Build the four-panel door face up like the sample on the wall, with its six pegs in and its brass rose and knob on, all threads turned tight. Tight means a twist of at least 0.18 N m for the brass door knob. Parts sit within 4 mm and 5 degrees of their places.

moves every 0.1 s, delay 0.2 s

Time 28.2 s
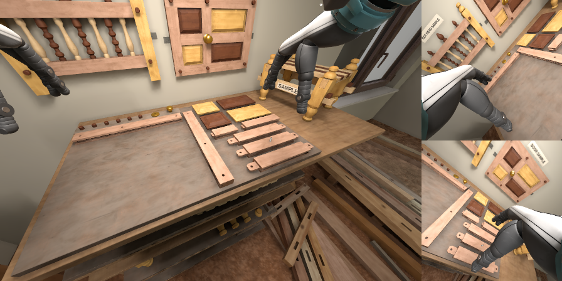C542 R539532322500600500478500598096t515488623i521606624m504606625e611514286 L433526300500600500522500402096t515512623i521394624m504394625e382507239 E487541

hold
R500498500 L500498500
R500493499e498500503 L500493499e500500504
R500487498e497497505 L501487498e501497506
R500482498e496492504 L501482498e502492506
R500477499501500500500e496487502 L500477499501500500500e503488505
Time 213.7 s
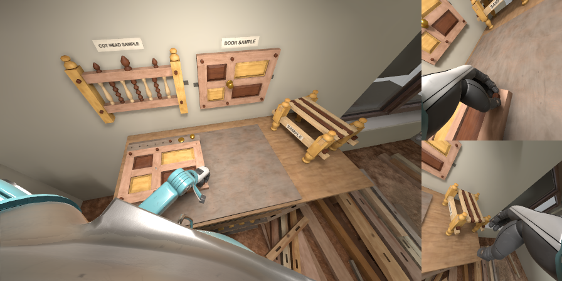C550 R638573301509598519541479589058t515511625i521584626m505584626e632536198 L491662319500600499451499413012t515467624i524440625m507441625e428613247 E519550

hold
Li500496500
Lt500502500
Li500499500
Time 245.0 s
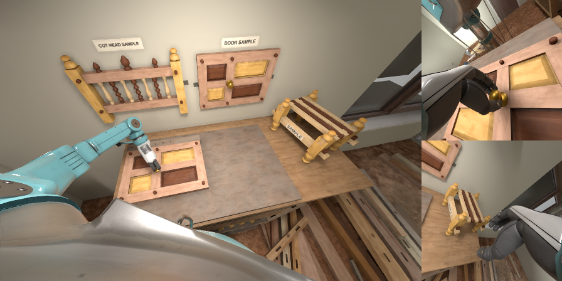C550 R638572301509598519541479589058t515511625i521584626m505584626e632536198 L429657339501600501438499579023t515472624i524434625m506434625e403583297 E519550

L501500500500549501500e512495512
L501500500500540501500e505491510
L501501500500527500500
L501501500500512500500
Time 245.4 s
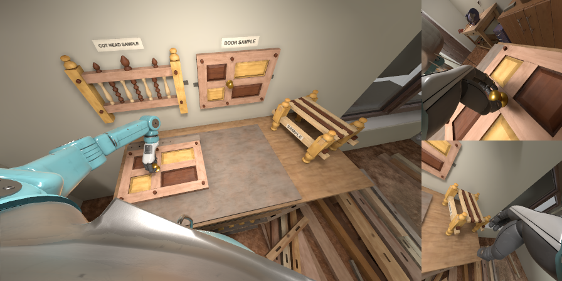C550 R638573301509598519541479589058t515511625i521584626m505584626e632536198 L429657339501600501510499599023t514472624i524435625m506434625e411582304 E519550

hold
hold
L501500500500498500500t500495499i499502500m500502500
L500500500500495500500t500499500i500501500m500501500
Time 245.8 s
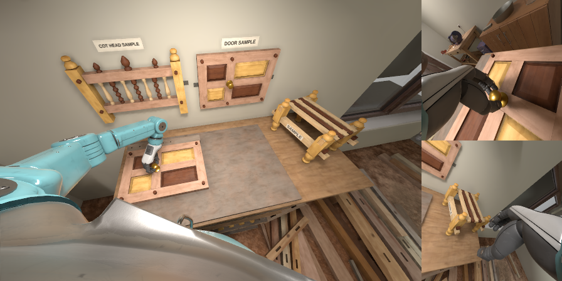C550 R638573301509598519541479589058t515511625i521584626m505584626e632536198 L429657339501600501534499594023t514472624i524435625m506434625e411581305 E519550

L500500500500487500500t500501500i500499500m500499500
L501500500500478500500t500502500i500498500m500498500
L500501500500464500500t500502500i500498500m500498500e494499497
L500501500500452499500t500502500i500498500m500498500
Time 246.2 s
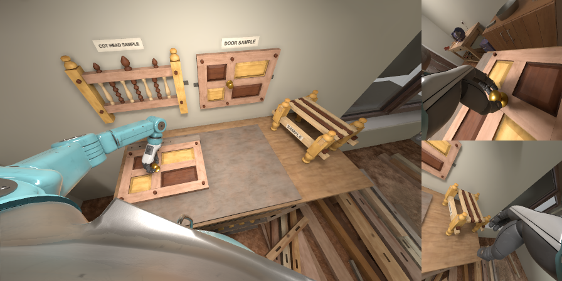C550 R638573301509598519541479589058t515511625i521584626m505584626e632536198 L429657339501600501521499598026t514474624i525433625m506433625e411581305 E519550

L499500500500447499500
L499499500500446499500t501502500
L500500500500445500500i500499500m500499500
L500500500500445500500i499499500m500499500
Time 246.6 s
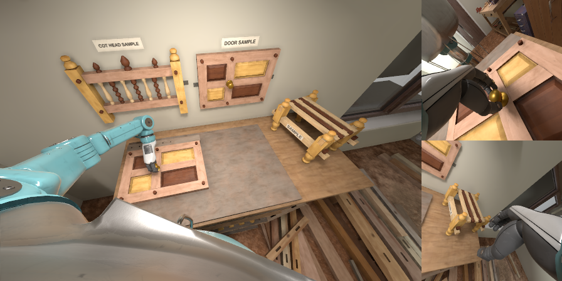C550 R638573301509598519541479589058t515511625i521584626m505584626e632536198 L430658339501600501462499593029t514475624i525431625m506431625e406581302 E519550

L499500499500446499500i499499500m500499500e464491466
L499499499500446499500m500499500
L500499500500445499500i500499500
L501500500500447499500
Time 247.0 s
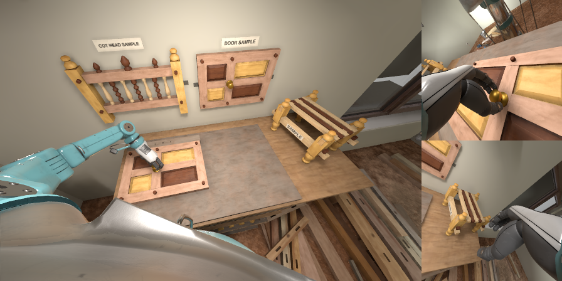C550 R638573301509598519541479589058t515511625i521584626m505584626e632536198 L429658339499600501407499537032t515476624i524430625m506430625e393580289 E519550

L501500499501458499500
L501500499501470500500e486478494
L500500499500476500500
L500500500500477500500
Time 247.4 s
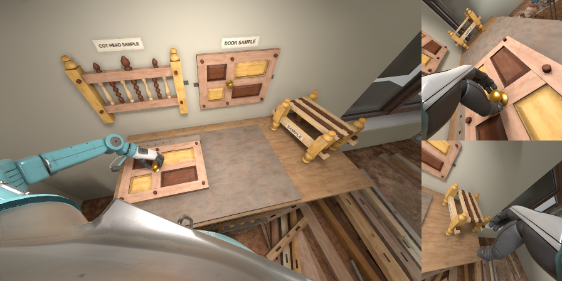C550 R638573301509598519541479589058t515511625i521584626m505584626e632536198 L429657339499600501407500464032t515477624i524429625m506429625e381572278 E519550

L501501499500478499500
L502500499500479499500e497502490
L502500499500479499500
L501500500500478499500
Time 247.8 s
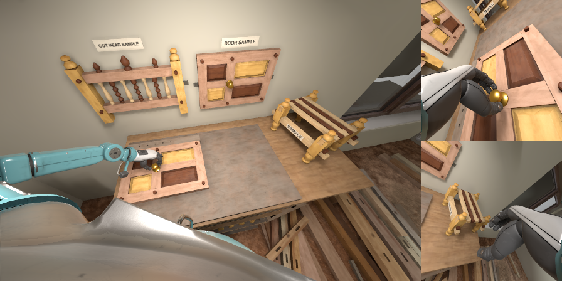C550 R638573301509598519541479589058t515511625i521584626m505584626e632536198 L429657339499600501424500435032t515477624i524429625m506429625e378565278 E519550

L500500501500478500500
L499500501500474500500
L500500500500462500500
L499500500500450501500
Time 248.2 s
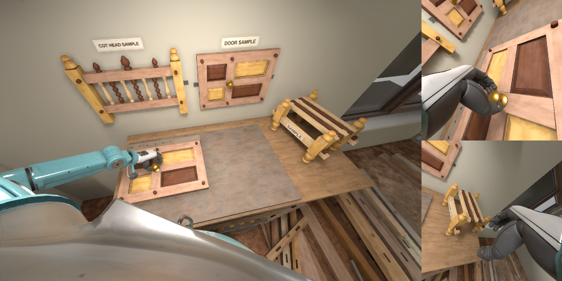C550 R638573301509598519541479589058t515511625i521584626m505584626e632536198 L430657339500600500448500415032t515477624i524429625m506429625e379573269 E519550

L498500500500445501500
L500500501500445500500
L501500501500445500500
L502500501500445501500
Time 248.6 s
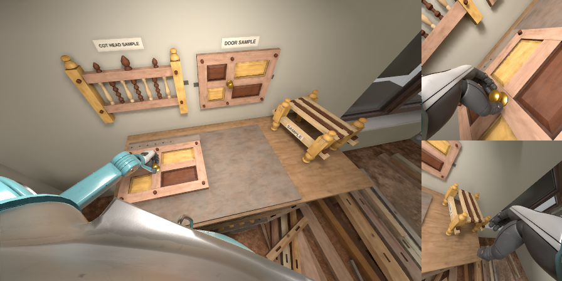C550 R638572301509598519541479589058t515511625i521584626m505584626e632536198 L429657339500600500511500401032t515477624i524429625m506429625e395597252 E519550

L503500501500445501500e564523522
L504500501500448500500e548512532
L503499502499456500500e534505532
L502499502499468501500
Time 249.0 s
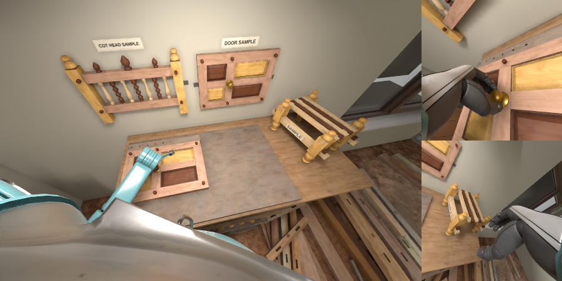C550 R638573301509598519541479589058t515511625i521584626m505584626e632536198 L429657338501600500580499440033t515477624i524429625m506429625e424612254 E519550

L502499501500484501500
L501500501500495500500
hold
hold
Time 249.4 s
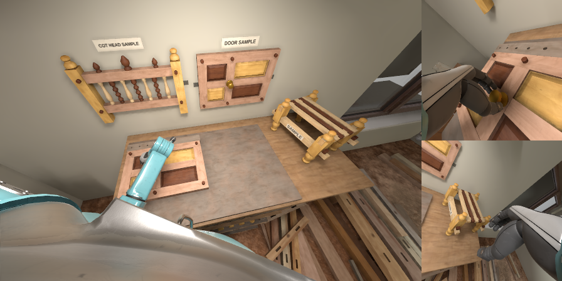C550 R638573301509598519541479589058t515511625i521584626m505584626e632536198 L430657338500600500599500484033t515477624i524429625m506429625e435613263 E519550

L501500500500502500500t500497500i500504500m500504500
L501500500500503500500t500496500i500505500m500505500
L500501500500505500500t500496500
L500501500500508500500t500496500i500505500m500504500
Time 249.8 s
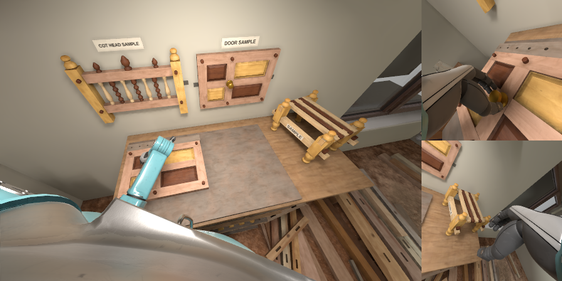C550 R638573301509598519541479589058t515511625i521584626m505584626e632536198 L430657339501600500599499484032t515476624i524430625m506430625e435613264 E519550

L500500500500518500500t500499500i500501500m500501500
L500500500500529500500t500495499i499502499m500502499
L500500500500543500500t501491498i499503499m500504498e453490477
L500500500501554500500t501490497i499504498
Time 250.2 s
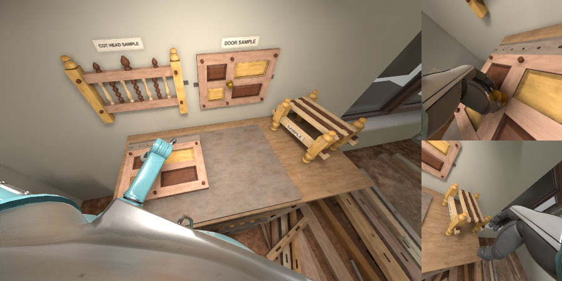C550 R638573301509598519541479589058t515511625i521584626m505584626e632536198 L430657339501600500595499470025t515473624i524434626m506434626e431613261 E519550

L500500500501558500500i500505499m500505499
L500500501500559500500e429459495
L500500501500560500500t499491498
L500500500500558499500
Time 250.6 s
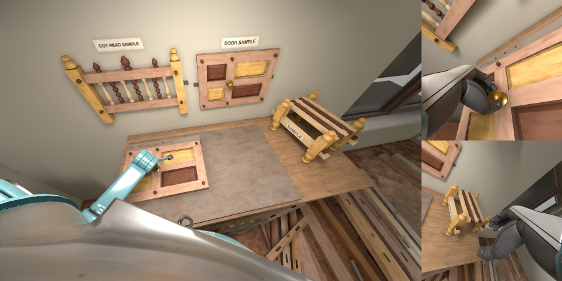C550 R638573301509598519541479589058t515511625i521584626m505584626e632536198 L430658339500600500551500414023t516472624i524434625m506434625e409606252 E519550

L500500500500549499500
L501500500500540499500
L502500500500536499500
L500500500500531499500
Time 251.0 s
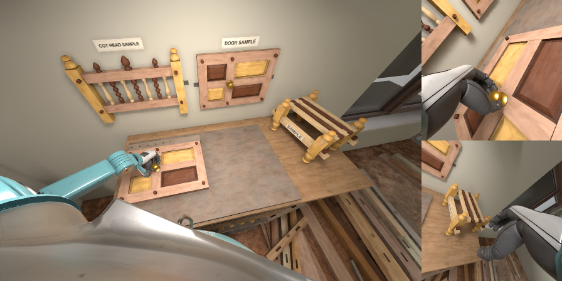C550 R638573301509598519541479589058t515511625i521584626m505584626e633536198 L430658339499600500472500404023t515472624i524435625m506435625e384583260 E519550

L499500500500523500500
L499500500500519500500
L499500500499518500500
L499500501500518500500
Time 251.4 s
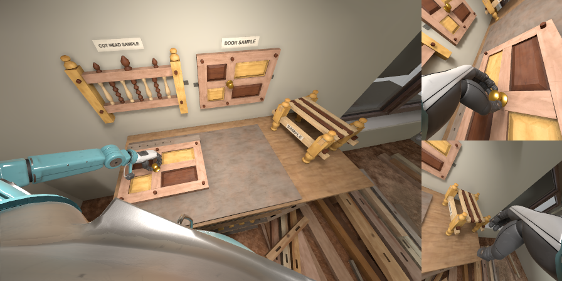C550 R638573301509598519541479589058t515511625i521584626m505584626e632536198 L430658338500600501433500426023t515473624i524436625m506435625e378565277 E519550

L500500501500519500500
L500500500500523500500
L501500500500535500500
L501500500500547500500
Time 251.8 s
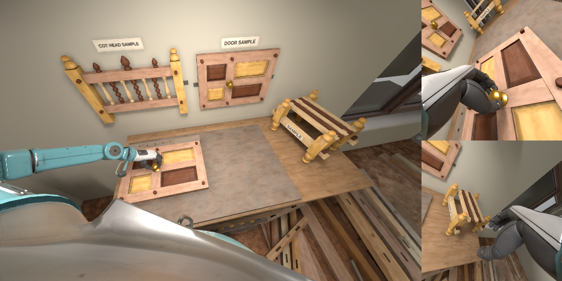C550 R638573301509598519541479589058t515511625i521584626m505584626e632536198 L429658339499600501414500449023t517472624i524435625m506435625e380565281 E519550

L501500500500555500500
L501500500499558501500
L501501500499560501500
L501500500499560501500
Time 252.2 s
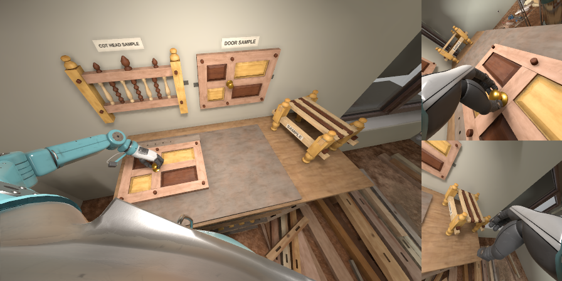C550 R638573301509598519541479589058t515511625i521584626m505584626e632536198 L429658339500600502400500505023t517472624i524434625m506435626e386574285 E519550

L501500500500560501500
L501500500500560501500e534501529
L501500500500560502500t497491498m500505498
L501500500500559502500
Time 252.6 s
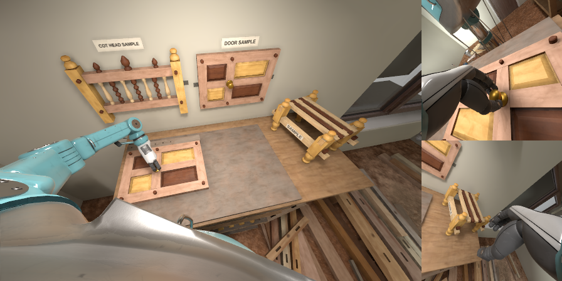C550 R638573301509598519541479589058t515511625i521584626m505584626e632536198 L429658339501600502440499580023t516472624i524434625m506434626e402580299 E519550

L501500500499549501500
L501500500499536501500
L501500499500520501500
L501500499
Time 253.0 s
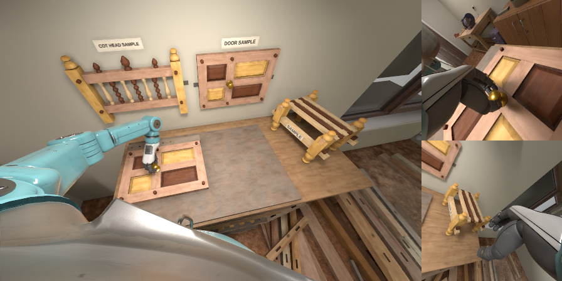C550 R638573301509598519541479589058t515511625i521584626m505584626e632536198 L429658339502600501522499597023t514472624i524435625m506434626e411579306 E519550

hold
hold
hold
L501500500500501500500
L501500499
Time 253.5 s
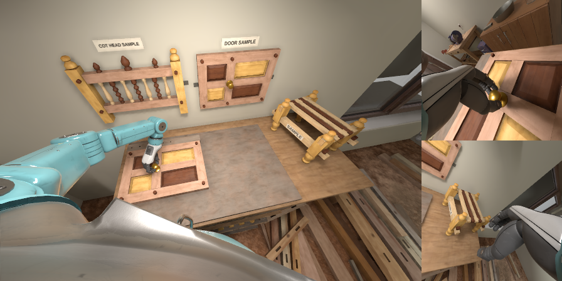C550 R638573301509598519541479589058t515511625i521584626m505584626e632536198 L430658339501600501533499594023t514472624i524435625m506434625e411579306 E519550

Lt500491498m500506498
hold
hold
L501500499500498500500t500495499i499502500m500503499
L501499499500494500500t500499500i500501500m500501500
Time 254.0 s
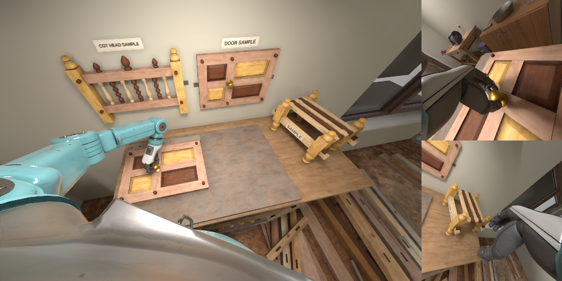C550 R638573301509598519541479589058t515511625i521584626m505584626e632536198 L430658339501600501534499594023t515472624i524435625m506434625e411579306 E519550

L500499500500487500500t500501500i500499500m500499500
L500500500500479500500t500501500i500498500m500498500
L500500500500465500500t500502500i500497500m500497500
L500500500500452500500t500502500i500497500m500497500
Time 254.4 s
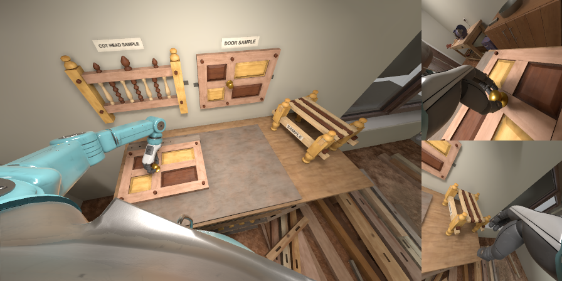C550 R638573301509598519541479589058t515511625i521584626m505584626e632536198 L430658339501600501521499598025t514474625i524434626m506433626e411579306 E519550

L499500500500446499500t500503500i500497500m500497500e479498486
L499500500500445499500
L499500500500445500500t501502500
L500500499500446499500
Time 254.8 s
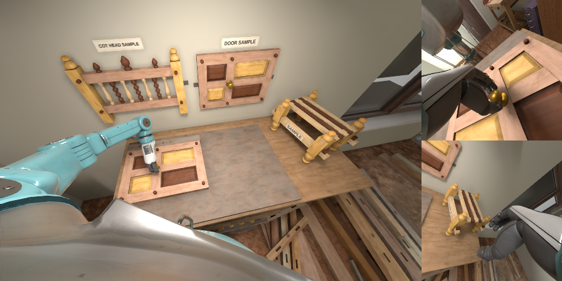C550 R638573301509598519541479589058t515511625i521584626m505584626e632536198 L430658339500600501444499583032t514476625i524430626m506430626e403580300 E519550

L500500499500446499500
L499500500500445499500e464483468
L500499500500445499500
L500499499500448499500i499500500
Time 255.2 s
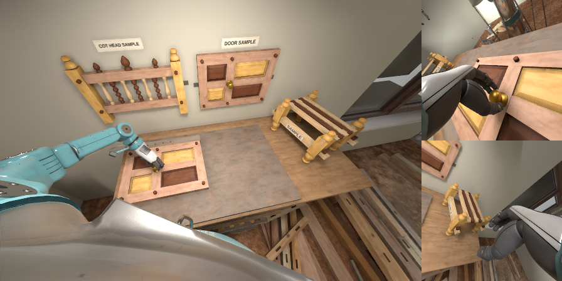C550 R638573301509598519541479589058t515511625i521584626m505584626e632536198 L430658339500600501404499527033t515477625i524429626m506429626e392578290 E519550

L501500499501461499500
L501500499501474500500
L501501499500480500500e494485500
L500500500500481500500
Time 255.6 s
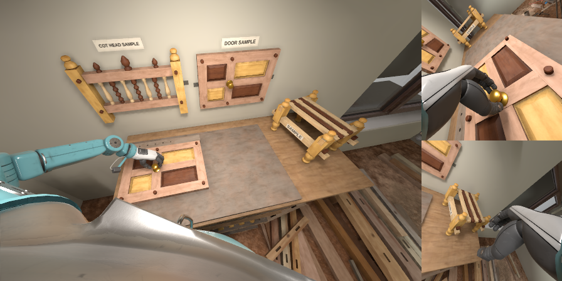C550 R638573301509598519541479589058t515511625i521584626m505584626e632536198 L430657339500600501407500462033t515477625i524429626m506429626e381569281 E519550

L500500500500481500500
L501500499500482499500
L501500499500483499500e497500494
L502500499500483499500
